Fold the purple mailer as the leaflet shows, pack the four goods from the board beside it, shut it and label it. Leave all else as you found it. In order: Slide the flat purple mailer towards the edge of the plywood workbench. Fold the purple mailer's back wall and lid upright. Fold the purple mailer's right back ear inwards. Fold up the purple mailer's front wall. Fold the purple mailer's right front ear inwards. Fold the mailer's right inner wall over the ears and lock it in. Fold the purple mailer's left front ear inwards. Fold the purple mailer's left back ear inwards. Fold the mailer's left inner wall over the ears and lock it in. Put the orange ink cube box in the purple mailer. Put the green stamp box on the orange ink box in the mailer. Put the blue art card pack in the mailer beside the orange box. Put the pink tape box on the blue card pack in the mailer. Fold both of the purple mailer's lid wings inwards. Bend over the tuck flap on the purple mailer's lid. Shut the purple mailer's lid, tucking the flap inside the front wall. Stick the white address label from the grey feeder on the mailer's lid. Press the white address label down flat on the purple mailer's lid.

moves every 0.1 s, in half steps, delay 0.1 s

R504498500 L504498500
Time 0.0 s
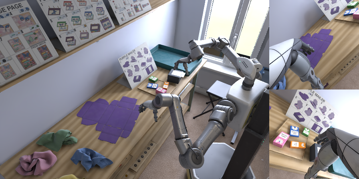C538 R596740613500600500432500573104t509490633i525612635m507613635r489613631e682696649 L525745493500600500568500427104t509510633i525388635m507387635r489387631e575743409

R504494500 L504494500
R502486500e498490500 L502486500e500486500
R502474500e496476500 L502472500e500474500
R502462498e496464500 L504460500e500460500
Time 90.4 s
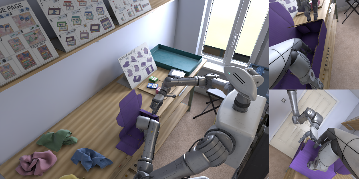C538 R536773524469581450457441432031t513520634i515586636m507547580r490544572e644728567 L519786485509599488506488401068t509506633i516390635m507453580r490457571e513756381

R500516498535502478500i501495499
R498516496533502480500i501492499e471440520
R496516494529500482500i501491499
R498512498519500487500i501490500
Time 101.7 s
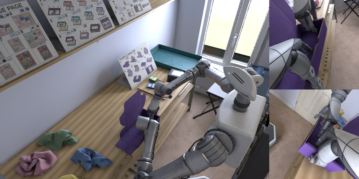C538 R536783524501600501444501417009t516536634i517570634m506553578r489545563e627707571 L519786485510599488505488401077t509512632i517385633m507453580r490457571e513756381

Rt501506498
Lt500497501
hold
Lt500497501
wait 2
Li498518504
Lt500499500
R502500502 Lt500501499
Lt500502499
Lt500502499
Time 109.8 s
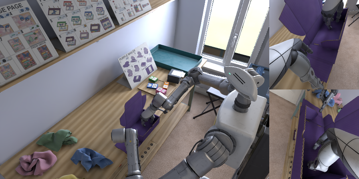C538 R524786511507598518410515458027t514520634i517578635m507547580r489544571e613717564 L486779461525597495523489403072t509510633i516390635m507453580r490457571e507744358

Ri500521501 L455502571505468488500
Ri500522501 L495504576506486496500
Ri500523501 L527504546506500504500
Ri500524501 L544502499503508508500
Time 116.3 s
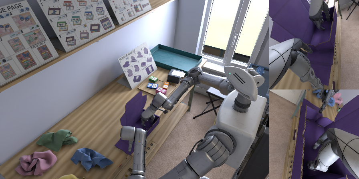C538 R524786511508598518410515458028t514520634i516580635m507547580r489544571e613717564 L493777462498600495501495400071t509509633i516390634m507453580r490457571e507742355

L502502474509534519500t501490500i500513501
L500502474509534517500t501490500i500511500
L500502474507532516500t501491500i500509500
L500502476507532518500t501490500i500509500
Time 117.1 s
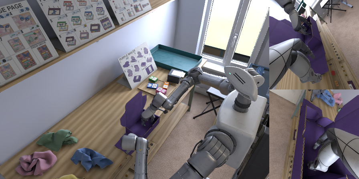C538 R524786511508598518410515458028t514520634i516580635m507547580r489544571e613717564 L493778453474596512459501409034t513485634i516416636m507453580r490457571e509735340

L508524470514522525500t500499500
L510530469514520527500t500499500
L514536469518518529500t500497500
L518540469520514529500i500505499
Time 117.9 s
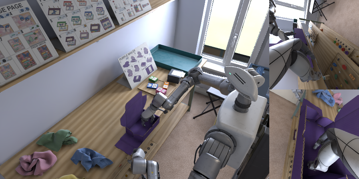C538 R524786511508598519410515458028t514520634i516580635m507547580r489544571e613717564 L496791442446573542439500421028t513480634i516419636m507453580r490457571e528740320

L460504528
L466476526500500496500
Ri500529499 L485448519501500490500
L495426516503500486500
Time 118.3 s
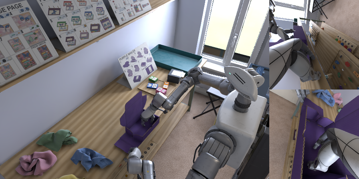C538 R524786511508598519410515458028t514520634i516582635m507547580r489544571e612717564 L490791446446572543438502421027t514479634i517419635m507453580r490457571e525740324

Ri501525499 L503424520503502480500e460450505
Ri502522500 L509432523506502474500
Ri502518500 L510446525506502468500
Ri502516500 L508462527508504464500i499498500
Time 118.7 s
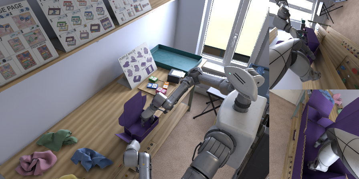C538 R524786511507598518410514458033t514520634i515590636m507547580r489544571e613717564 L492776451460579547439515422027t514480634i517420635m507453580r490457571e515728325

Ri503513500 L506472528508506462500
Ri503511500 L502476528510506463500
Ri503509500 L506480530511508461500
Ri503508500 L506480532511508461500i498498500
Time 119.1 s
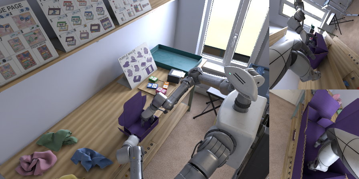C538 R523786511506598518410513458033t514520634i515590636m507547580r489544571e613717564 L494772456479582553441533426028t514480634i517419635m507453580r490457571e509722329

Ri504505501 L510482537510510463500i498497500
Ri504504501 L514486539510512463500
Ri504503501 L515490541510514463500
Ri504501501 L517492543510514465500
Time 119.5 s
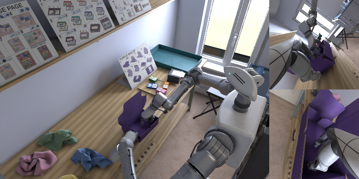C538 R523786511506598518410513458032t514520634i515589636m507547580r489544571e613718564 L496768463505580560447553434028t514480634i515418635m507453580r490457571e507728336

Ri504500501 L521496549508516466500
Ri504499501 L524502558508516466500
Ri504497501 L524510562504518470500
Ri504496501 L522516558498518476500i500498501e487526583
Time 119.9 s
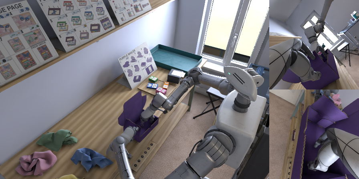C538 R523786511506598518410513458032t514520634i515588636m507547580r489544571e613718563 L501768473530572563455569443028t514480634i516419635m507453580r490457571e507740349

Ri504495501 L515520541485516491500
Ri504494501 L509522523474510504500
Ri504493501 L503520508469504516500
Ri504492501 L502518502469500522500i500501500
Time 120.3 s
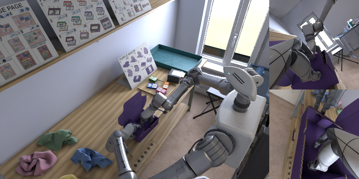C538 R523786511506598518410513458031t514520634i515587636m507547580r489544571e613718563 L504772480539577551453564440030t513481634i516415636m507453580r490457571e503740362

Ri504491500 L500516502468500526500i501503500
Ri504490500 L502516502470500526500i501505499
Ri504489500 L504516504470500524500e471448520
Ri504488500 L506516506473498522500i501505499
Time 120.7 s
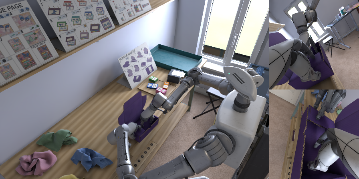C538 R522786511506598518410513458031t514520634i515587636m507547580r489544571e613718563 L504776480526591533443542429030t513480634i516416636m507453580r490457571e497731364

Ri504487499 L505514508475498522500i501504499
Ri504486499 L505516508477500519500
Ri505485499 L504512506485500513500i500503500
Ri505484499
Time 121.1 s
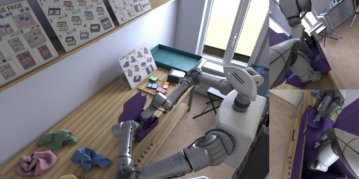C538 R522786511506598518410513458031t514520634i516587635m507547580r489544571e613718563 L504779480513598517440521423028t513480634i517420634m507453580r490457571e493723369

Ri504484499
Ri504483499 L502500500i500500501
Ri504482499 L504502502498500502500t500498500i499499501
Ri504484498 L508508506488500507500t501495500
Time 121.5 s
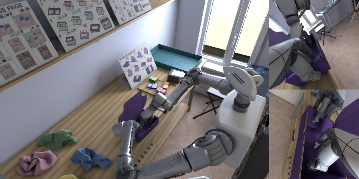C538 R522786510506598518410513458028t514520634i517582635m507547580r489544571e613718563 L504780480511598516440519423028t514480634i517419635m507453580r490457571e492722369

Ri503486498 L511514513479500517500t501495500
L513516517473500520500t501495500i500500499
Ri502492500 L511516515473500522500t501496500
Ri501498501 L511514513475500520500t500492499i501510499m500500499
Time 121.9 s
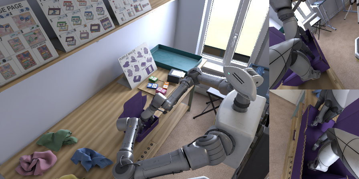C538 R523787510508598518410515458023t514520634i519571633m507547580r489544571e612718563 L505782482501600501438501421025t514477635i516418635m507453580r490457571e491720376

Ri500503502 L509510511477500521500t501493498m500500498r500499498
Ri500507503 L507506508481500517500t501492498m500500497
Ri499512503 L504504504487500511500t501489498i501507499m500500497r500500497
Ri498515504 L500504498494496506500t501488498i501507499r499500498
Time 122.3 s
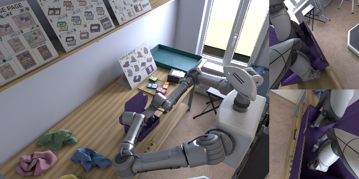C538 R523787511509598519411516458020t514520634i519566633m507547580r489544571e612717563 L506784483488598485440481423019t514474634i517425635m507453577r490456569e490717386

Ri498518504 L496504496498494502500t501486497i500507498m500500498r499500498
Ri497521504 L496504496498494500500t501486497i500509498
Ri497524503 L498500498t501486497i501509498r500499499
Ri497527503 L500498498504500496500t500486497i501509498m500500499r500499499
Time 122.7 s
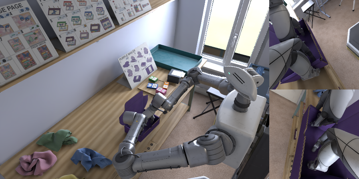C538 R524787511509598519411516458021t514520634i518567633m507547580r489544571e612717563 L505785482487598483442479421012t515469633i517429634m507453575r489456567e489717386

Ri497529503 L498494496510500493500t501485496i501510498e497496478
Ri497532502 L498492494515500489500t501484496i501511498r500500499
R504520504i497534502 L498490494517500487500t501483495i502513497m500500499
Ri496537501 L498488494517500487500t501481494i502514496r500500499
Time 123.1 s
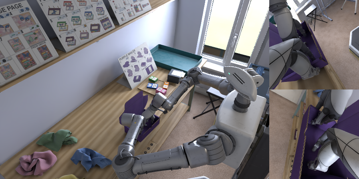C538 R524787511509598519411516458022t514520634i518569633m507547580r489544571e612717563 L505784481492599490441487420009t516467634i517431634m507452575r489455566e489717382

Ri496538501 L498488496515500489500t502479493i502515495m500500498r500500499
Ri496539500 L498488498511500491500t502477492i502515495
Ri496540499 L500490500508500495500t502476492i502515495r500500499
Ri496541498 Lt502475491i503516494m500500499
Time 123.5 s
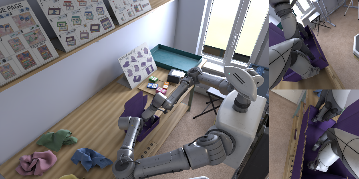C538 R524786511509598519411516458023t514520634i517572634m507547580r489544571e612717564 L505782481499600499441499419007t516466634i517434634m507452573r489455565e490718377

Ri496541498 Lt502474490i503517494
Ri497540498 L502494502t502473490r500499499
Lt502472489i502519493m500500499
Lt503471488
Lt503470487i503520492m500500499r500500499
Lt503469487i504521492
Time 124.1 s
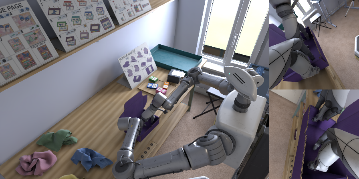C538 R524786511509598519411516458025t514520634i516576634m507547580r489544571e612717564 L505782481499600501441500419006t516466634i517435634m507452571r489454563e490718376

Ri498539498 Lt503468486i504522491m500500499r500500499
Lt503467485i504523490
Lt503466485i504524490r500500499
Lt504465484i505525489m500500499
Lt504464483i504526488
Lt504463482i503527487r500499499
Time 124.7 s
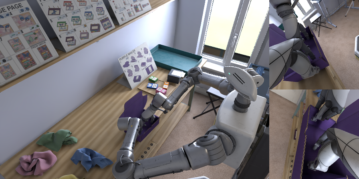C538 R524786511509598519411516458025t514520634i517576634m507547580r489544571e612717564 L504782481499600501441500419006t516466634i520435634m507452570r489454562e490718376

Ri498538498 Lt504462481m500499499
Lt504461481i505527487
Lt504460480
Lt504461480m500500499r500500499
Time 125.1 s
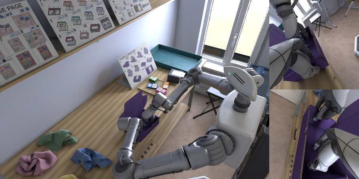C538 R524786511509598519411516458025t514520634i517575634m507547580r489544571e612717564 L504782480499600501441500419003t516465633i518439633m507452569r489454561e490718376

Ri499538498 Lt504462480i503517491
Lt504462480
Lt504462480
Lt504462480i503517492
Lt504462480
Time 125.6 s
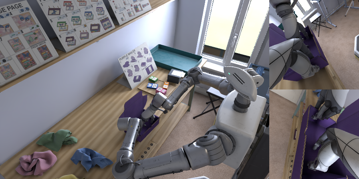C538 R524786511509598519411516458026t514520634i517576634m507547580r489544571e612717564 L504783480499600500441500419000t517462633i519443632m507451568r489454560e490718375

Lt504462480
Lt504463480i501518490
Ri498538498 Lt504463480
Lt504467483i501517491
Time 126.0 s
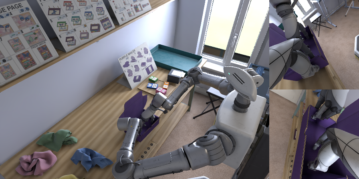C538 R524786511509598519411516458026t514520634i517576634m507547580r489544571e612717564 L504783480499600500441500419000t517462633i519443632m507452568r489454560e490718375

L504500502t503472487i502510496
L502510500t502475490i501506498
L502518498t502478491i500504499
L502526500t502480492i500503499
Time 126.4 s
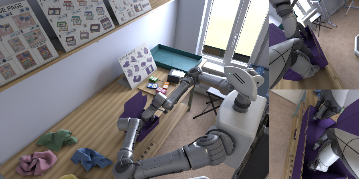C538 R525786511508598519411516458026t514520634i517578634m507547580r489544571e612717564 L504783480499600501441500419000t517462633i518442632m507451567r489454560e490719375

L502534500t501481493i500502499
L502540500t501484495i501508497
L502544500t501485495i501507497
Ri499536498 L502546498t501484495i501505498
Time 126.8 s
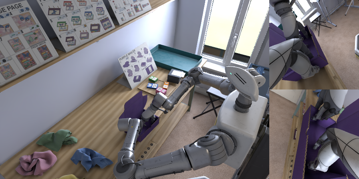C538 R525786511508598519411516458027t514520634i516578634m507547580r489544571e612717564 L504784481498600501441500419001t516465633i519444631m507451563r489454560e491720376

L500546496t502483494
Lt501482495i500502499
Lt501482494
L499544492t501482494
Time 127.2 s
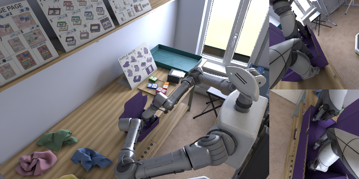C538 R525786511508598519410515458027t514520634i516579634m507547580r489544571e612717563 L504785481497600501441499419002t516467634i519446631m507452562r489454560e491720377

Ri500535498 Lt501482495
Lt501482495
Lt501482495
Lt501482495i500501500
Lt501484495i500499500
Lt501487496i499496501
Lt501489497i499495502
Ri500534498 Lt501491498i499494502
Lt500491498
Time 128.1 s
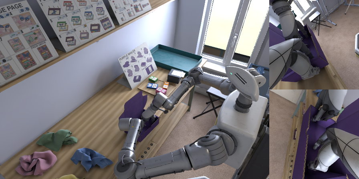C538 R525786511508598519410515458027t514520634i517579634m507547580r489544571e612717564 L504785481496600501441499419005t516467634i518441632m507452561r489454560e491720377

Lt501492498i500497501
Lt501492499i500498501m500499507
L497532490t501492499i500498501m500499508r500500501
L497520490t501493499
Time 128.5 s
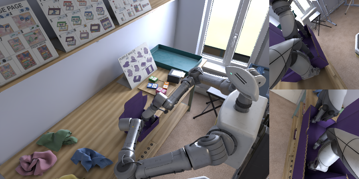C538 R525786511508598519410515458027t514520634i517579634m507547580r489544571e612717564 L504785481497600501441499419007t515468634i518437634m507452561r489454560e491720377

Ri499534498 L499510490t501493498i500499500m500500509r500501502
L499502492t500494498
L500498494t501493499i500501500
Ri499534499 L500494496t500494499r500500501
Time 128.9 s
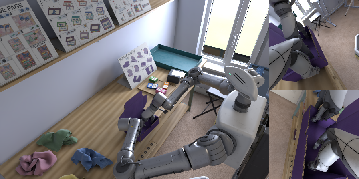C538 R524786511508598518411515458027t514520634i517579634m507547580r489544571e612717564 L504784480498600501441499419005t516465634i518436634m507452566r489454562e490719376

L500496498t500495499m499500504
Ri499532499 Lt500495499
Lt500495499
Lt500495499m500500501
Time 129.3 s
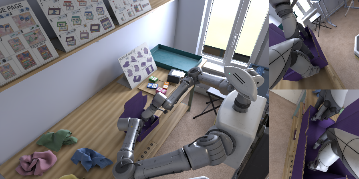C538 R524786511508598518411515458028t514520634i516580634m507547580r489544571e612717564 L504783480499600501441500419003t516464634i518437634m507452570r489454563e490719375

Lt500495499
Ri499530499 Lt500495499
Lt500495499i499501500
Li500501500
Lt500494499i500502500
Ri499529499
hold
hold
hold
hold
Ri499528499
hold
hold
hold
Ri499527500
hold
hold
hold
hold
Ri500527499
Ri500528499
hold
hold
hold
hold
hold
hold
Ri500527500
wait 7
Ri499527500
hold
hold
Ri499528499
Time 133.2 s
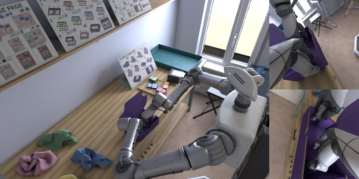C538 R524786511508598518411515458027t514520634i516580635m507547580r489544571e613717564 L504783480499600501441500419002t516464635i518438634m507452571r489454563e490719375

hold
hold
Ri500529499
hold
hold
hold
Ri499530499
hold
hold
hold
Ri500531498
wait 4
Ri499531498
R502522500t500499500i500533498 Lt500492497i500502499m500500501r500501501
R502498500t499495500i500537496 Lt501485495i501509497
R502482500t499493500i500540495 Lt502478491i503516493m501500500r500500499
R502484500i501525494 Lt502478491m500500499r500499498
Ri500485503 Lt502478492i503514494m500500499r500499498
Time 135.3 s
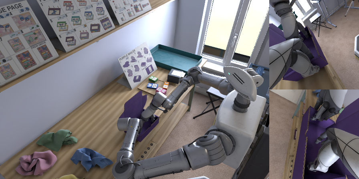C538 R524785511510598519411517458049t513516634i516614632m507547580r489544571e612716564 L504783480499600501441500419000t517462634i518441633m507452570r489455563e490719375

Ri500473505 Lt502479492i502514494m500500499r500499498
R502498500i500475504 Lt502479492m500500499
Ri500487501 Lt502479492i502515494m500500499
R502498500 L502498500t502479492
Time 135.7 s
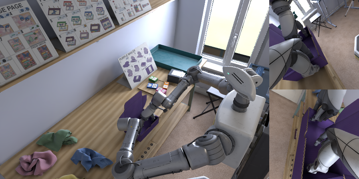C538 R524783511511598519411518458042t512513634i516594635m507547580r489544571e611714564 L504783480499600501441500419000t517461634i518441633m507451569r489454561e490719375

Lt502479493
R502496498 Lt502480492
R502494498 Lt502480493
R502492500 L502500498t502481493
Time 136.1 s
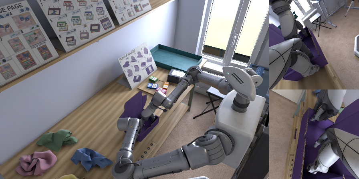C538 R524783511511598519411518458039t512513634i516589636m507547580r489544571e611714564 L504783480499600501441500419000t517460634i518440634m507451568r489454560e490719375

R502492500 Lt502481493
R502466500 L502500498498500500500t502481493
R502430500 Lt502481493i503517493
R505404510498504502500 Lt502481493
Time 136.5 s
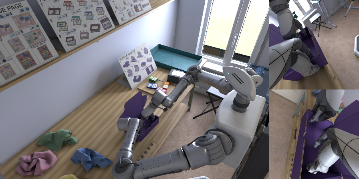C538 R524780511511598519411518458039t512513634i516589636m507547580r489544571e611712565 L504783480500600500441500419000t517460634i518440634m507451568r489454560e490719375

R508400527496508502500 Lt502481492
R516426565492518505500 L495500508500498500500t502481492i500517492
R525462608487528509500 L485500521500496500500t502481492
R531488636485534513500e606488531 L478500531500496500500t502480493
